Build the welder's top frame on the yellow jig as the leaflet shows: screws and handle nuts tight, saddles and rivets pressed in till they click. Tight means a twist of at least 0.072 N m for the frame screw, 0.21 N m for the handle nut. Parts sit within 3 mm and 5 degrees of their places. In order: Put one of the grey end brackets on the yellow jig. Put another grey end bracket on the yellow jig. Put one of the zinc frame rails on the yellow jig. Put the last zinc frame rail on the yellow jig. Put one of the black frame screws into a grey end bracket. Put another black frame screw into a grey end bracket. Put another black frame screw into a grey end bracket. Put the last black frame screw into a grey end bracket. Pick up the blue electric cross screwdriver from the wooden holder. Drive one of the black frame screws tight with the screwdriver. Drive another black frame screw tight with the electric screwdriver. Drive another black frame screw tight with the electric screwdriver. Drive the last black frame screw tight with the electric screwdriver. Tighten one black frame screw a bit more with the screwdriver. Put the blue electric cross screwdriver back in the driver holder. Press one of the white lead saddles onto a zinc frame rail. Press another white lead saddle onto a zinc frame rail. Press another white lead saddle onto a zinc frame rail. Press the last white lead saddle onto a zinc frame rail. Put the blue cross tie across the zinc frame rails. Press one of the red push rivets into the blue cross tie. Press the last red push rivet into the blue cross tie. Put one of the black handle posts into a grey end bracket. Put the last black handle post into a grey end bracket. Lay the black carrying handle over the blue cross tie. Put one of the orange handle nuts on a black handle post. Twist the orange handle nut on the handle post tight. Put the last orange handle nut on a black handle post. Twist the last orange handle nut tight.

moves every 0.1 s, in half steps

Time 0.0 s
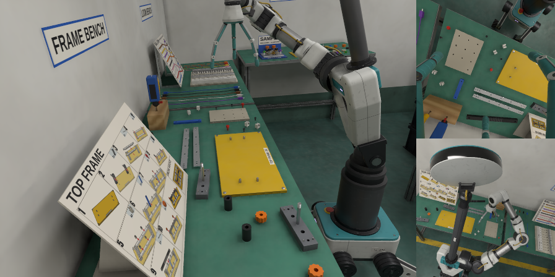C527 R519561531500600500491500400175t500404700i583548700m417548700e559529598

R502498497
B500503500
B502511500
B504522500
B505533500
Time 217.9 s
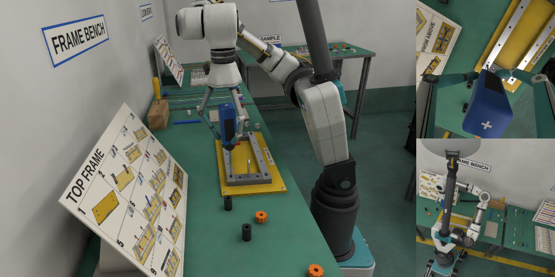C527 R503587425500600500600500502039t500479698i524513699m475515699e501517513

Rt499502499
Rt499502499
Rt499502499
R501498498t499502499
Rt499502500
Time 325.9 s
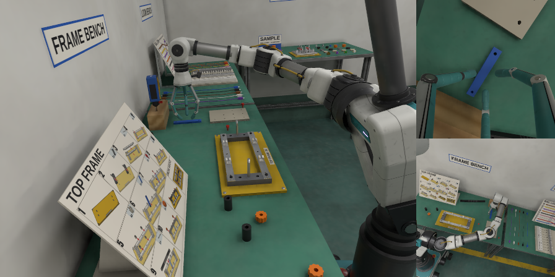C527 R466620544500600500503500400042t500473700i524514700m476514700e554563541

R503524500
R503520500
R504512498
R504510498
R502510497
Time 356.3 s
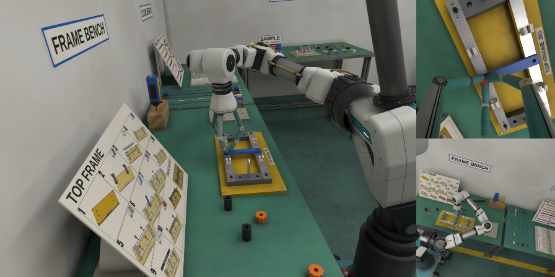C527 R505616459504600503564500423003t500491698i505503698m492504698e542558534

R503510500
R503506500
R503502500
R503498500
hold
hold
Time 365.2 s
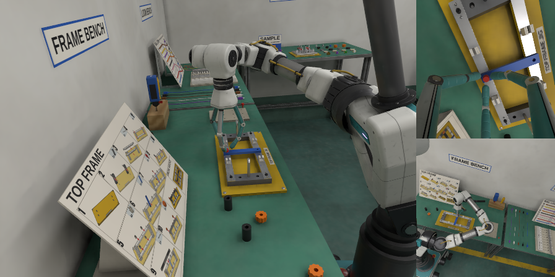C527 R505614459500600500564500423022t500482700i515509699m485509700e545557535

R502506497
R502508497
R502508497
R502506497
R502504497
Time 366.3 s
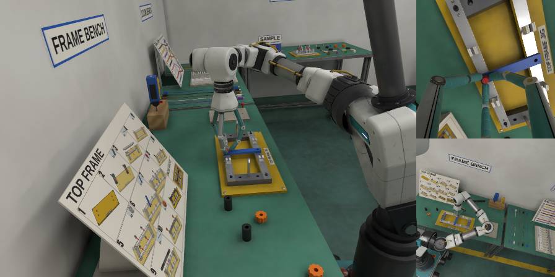C527 R505616459500600500564500423014t500486700i511507699m489507700e545558535

Rt500501500i497498501m505497500
Ri497498501m501499500
Ri496497500
Rt500502499i499499499m503498498
Rt500506498i494497497m509495497
Rt500507498i493496497m510494496
Ri492496497
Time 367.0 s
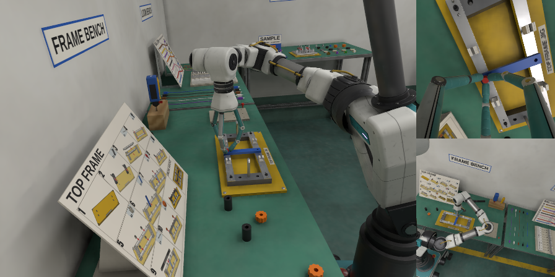C527 R505616459500600500564500423010t500488699i510505699m490506700e545558535

R503498500
R503496500i493496498
R503494500i492496498
R503492500
R501492498
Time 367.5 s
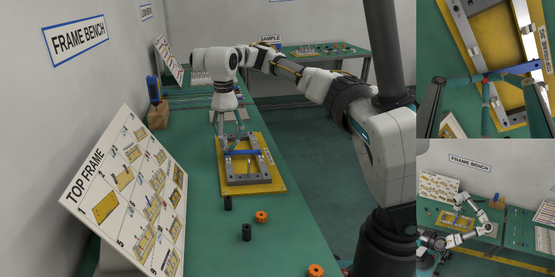C527 R505616459500600500564500423010t500488699i509506700m490506700e545558535

R501490498
hold
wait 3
R502496497
R502498497
R502500497
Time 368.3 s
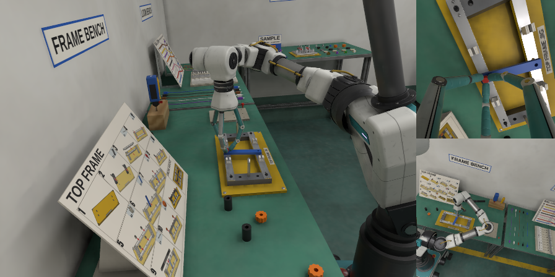C527 R505616459500600500564500423010t500489699i509506700m491506700e545558535

R501502498
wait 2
Rt500503499i494497498m507496498
Rt500501499i498499499m502499499
Rt500499500i501500500m499500500
Rt500499500i501501500m499501500
Rt500498500i502501500m498501500
Rt500497500i503501500m498501500
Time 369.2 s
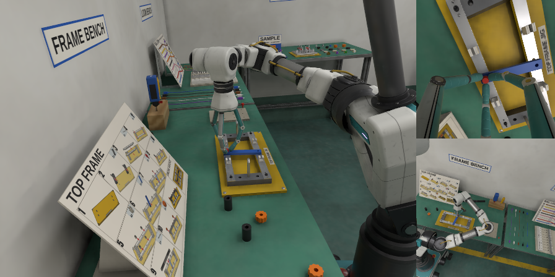C527 R505616459500600500564500423014t500486699i511507700m488507700e545558535

Rt500494500i506503500m495503500
Ri508504500m495503499
Ri507504500m496502499
Ri505503500
Ri501501500
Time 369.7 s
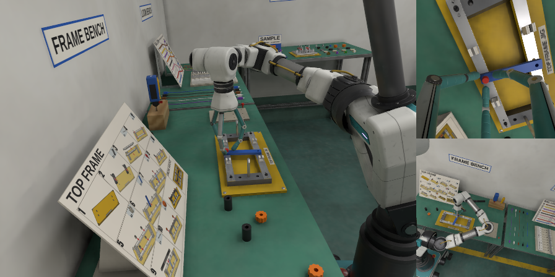C527 R505616459500600500564500423028t500481699i519511699m483510699e545558535

Ri498499500
hold
hold
R502490497
R501480498
R500466507
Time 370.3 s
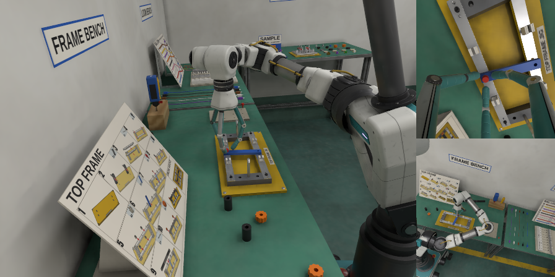C527 R505614459500600500564500423026t500481699i517510699m483510699e545558535

R495460524
R487458557e540496523
R480464591
R479476615
R485494624
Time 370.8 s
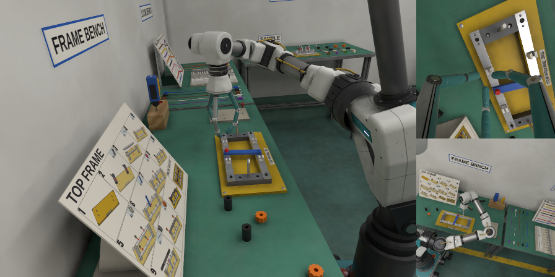C527 R502607473500600499564499423026t500481699i517510699m483510699e554558540

R488502627
R496504627
R507512625
R518522623
R526528622
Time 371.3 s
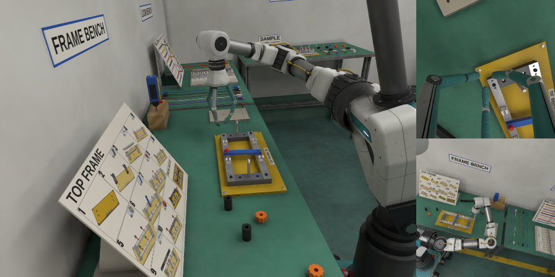C527 R502610502500600499564499423026t500481699i517510699m483510699e571565549

R531528622
R539520621
R546510621
R551504618
R551502618
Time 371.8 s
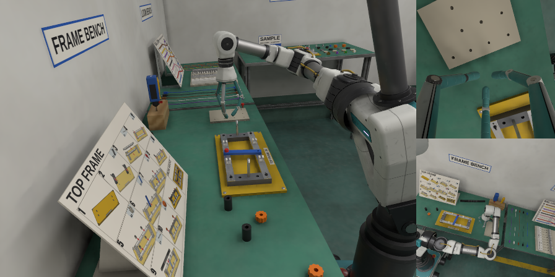C527 R512615532500600499564499423026t500481699i517510699m483510699e591571553

R551500618
R550500619e560524501
R550500619
R549500618
R549496614
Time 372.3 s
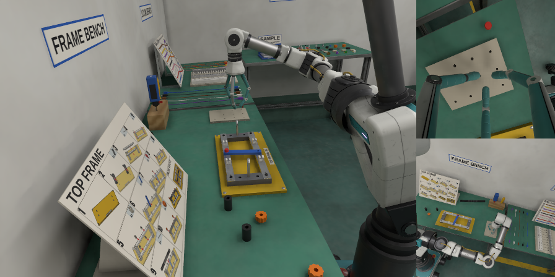C527 R523615559500600499564499423026t500481699i517510699m483510699e605575553

R550496606
R541502591
R532506572
R523506553
R518504537
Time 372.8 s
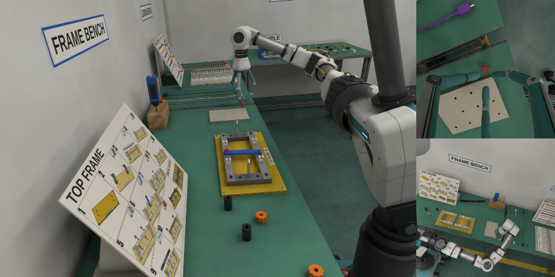C527 R531617577500600499564499423026t500481699i517510699m483510699e611575552

R511500520
R505498506
hold
Re494514501
Re494514501
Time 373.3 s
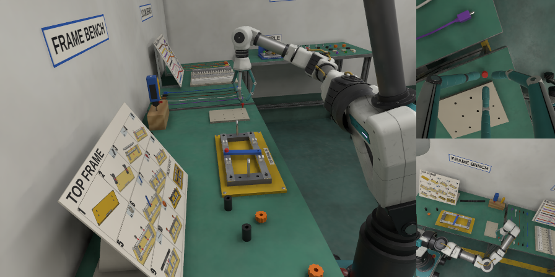C527 R532617579500600500564500423026t500481699i517510699m483510699e611576552

hold
hold
R502504501
R500512503
R501518506
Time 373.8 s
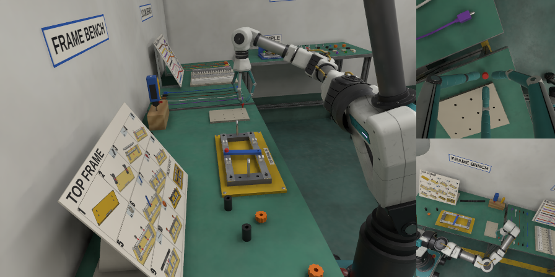C527 R532619580500600500564500423026t500481699i517510699m483510699e611576552

R502516504
R502512501
R501508498
R502508497
R502506497
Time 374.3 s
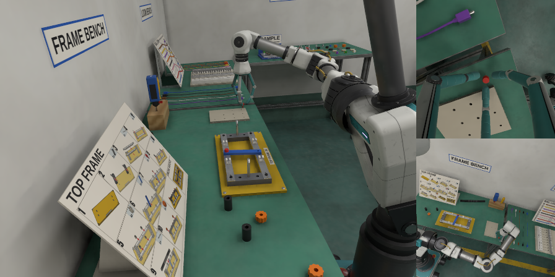C527 R532622580500600500564500423026t500481699i517510699m483510699e612576552

hold
hold
R501498498
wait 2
Rt500505500i496497500m504497500
hold
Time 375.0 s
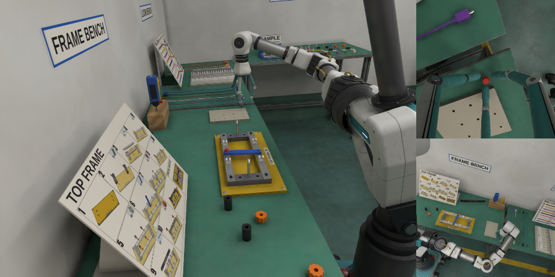C527 R532623580500600500564500423022t500483699i515509699m485509699e612576552

Rt500505500i496497500
Rt500505500i496498500m504498500
Rt500505500i496498500m504498500
Rt500505500i496498500m504498500
Rt500501500i499499500m501499500
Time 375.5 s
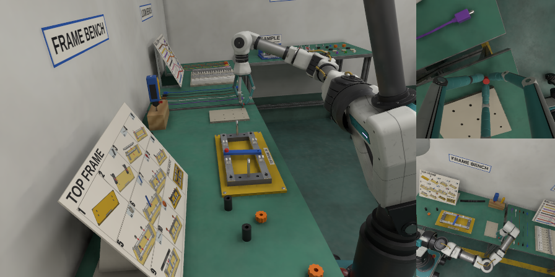C527 R532623580500600500564500423011t500490700i511506700m489507700e612576552

Rt500504498i493496497m506496497
hold
Rt500506498i493496497m507496497
Rm507497498
hold
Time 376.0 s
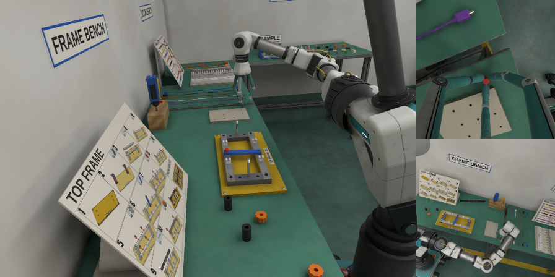C527 R532623580500600500564500423010t500490699i510506699m489506699e612576552

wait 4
R502494497
hold
hold
hold
R501492498
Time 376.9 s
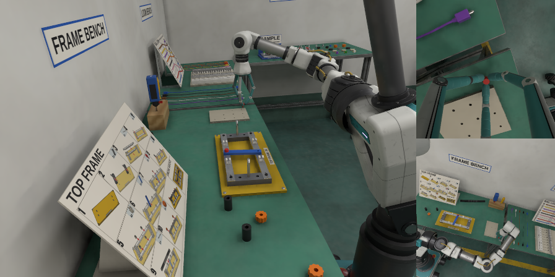C527 R532622580500600500564500423010t500490699i510506699m489507699e612576552

R501486498i493497498m506495498
R500482497
R502482497
R502482497
R502484497
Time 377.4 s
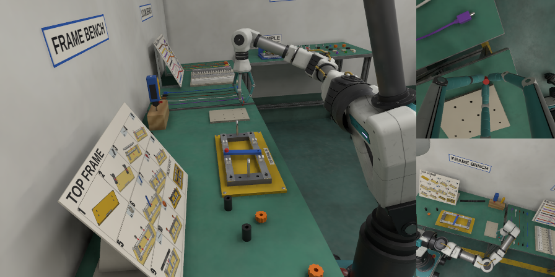C527 R532619580500600500564500423010t500490699i510506699m489506699e612576552

R501488498
Rt500504499m508497498
hold
R502496497
hold
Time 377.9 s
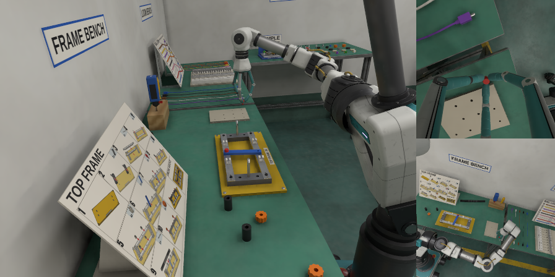C527 R532618580500600500564500423010t500490699i510506700m490507700e611576552

R502496494
R501492478
R499488457498500499500
R497484429495500497500
R496482406493500495500
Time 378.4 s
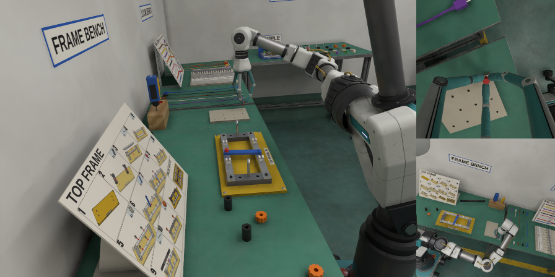C527 R531617572501600498564498423010t500490699i510506700m490507700e611576552

R496484384
R497488373
R499492367
R500494365m507495497e489504502
R502494366
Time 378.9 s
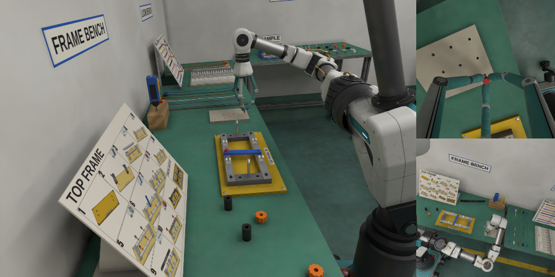C527 R530615544502600498564497423010t500490699i510506700m489506700e611575552

R502492366
R506486367
R514482370
R521476370
R527472372
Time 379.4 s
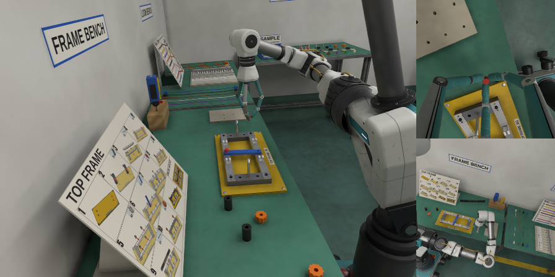C527 R532612515502600497564497423010t500490699i510506700m489506700e603574553

R526472371
R521474370e431478497
R511478370
R503480367e400464488
R496486367
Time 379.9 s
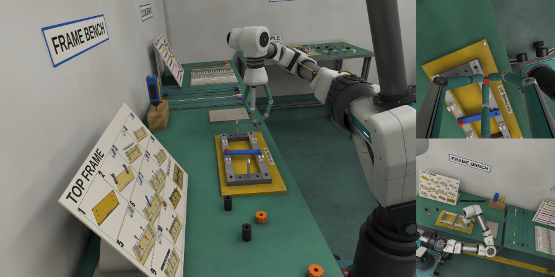C527 R534608489502600497564497423010t500490699i510506700m490506700e585569552

R491490368
R489494367
R488500371
R491510398e411476456
R497518432
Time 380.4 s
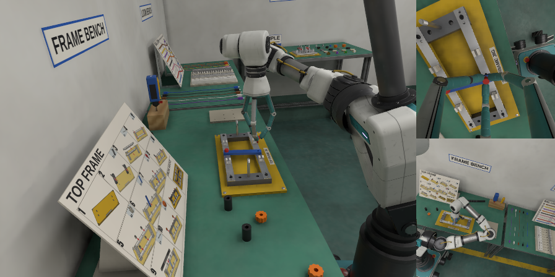C527 R531608460502600497564496423009t500490699i510506699m490506700e556560542

R502520467
R502520487
R501516496
R501510498
hold
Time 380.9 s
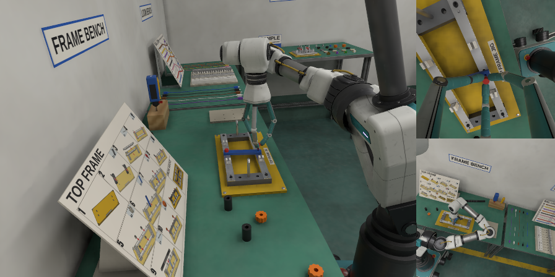C527 R531612457502600497564496423009t500490699i510506699m490506700e553561541

hold
hold
R502500497
hold
R503502500
hold
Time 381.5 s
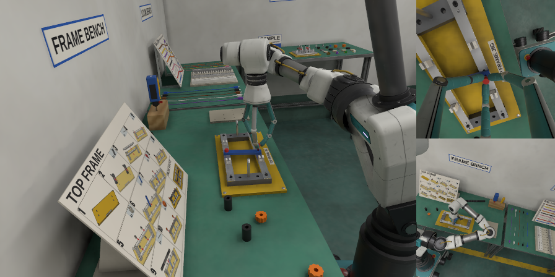C527 R531612457502600496564496423009t500490699i510506699m490506700e553561541

hold
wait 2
R502500497
hold
hold
R501500496i494496498m508497497
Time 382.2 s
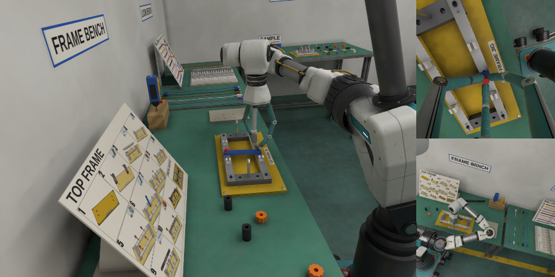C527 R531613457502600496564496423009t500490699i510506699m490506700e553561541

hold
hold
R501500498m505497498
R503500500i494498498
Rm504497499
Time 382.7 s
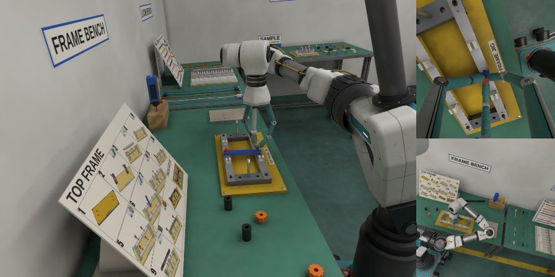C527 R531613457502600496564496423005t500492699i509504699m492505698e553562541

hold
hold
hold
R502500497
hold
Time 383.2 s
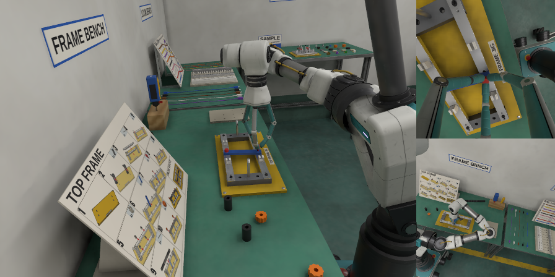C527 R531614457502600496564496423005t500492699i509505699m492505699e553562541

R501502498
hold
R502500501
R503500502i496498498
R503498502
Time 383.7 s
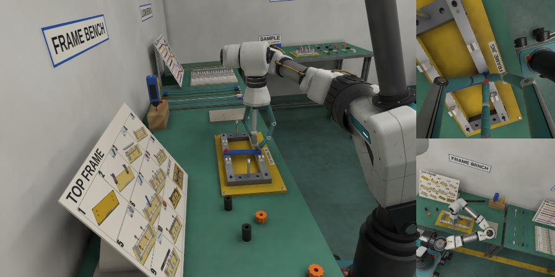C527 R531614458502600496564496423004t500492699i508504699m492505699e554562541

R503498502
R500498503i497498499
R500498503
R500498503
R503498502
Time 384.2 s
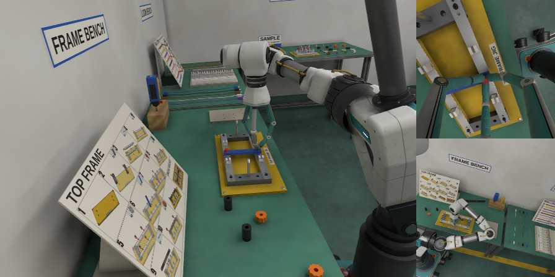C527 R531614459502600496564496423005t500492699i508504699m492505699e555563542

R503498502
R503498502
hold
Rm503497498
hold
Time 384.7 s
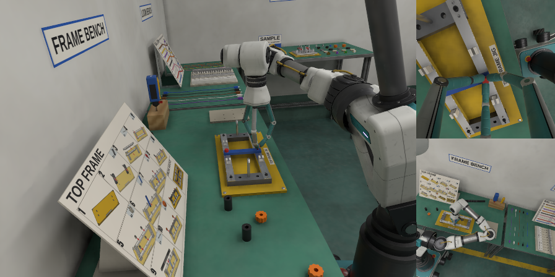C527 R531614460502600496564496423005t500492699i508504699m492504699e556563542

hold
hold
R501498498
R501500498
hold
R501502498
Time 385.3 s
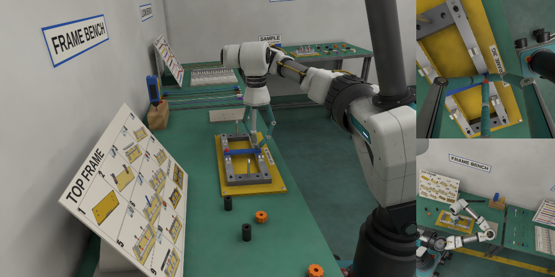C527 R531615460502600496564496423004t500492699i508504699m492504698e556563543

hold
R502502497
hold
R502500497
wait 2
Rt500504499i497497499
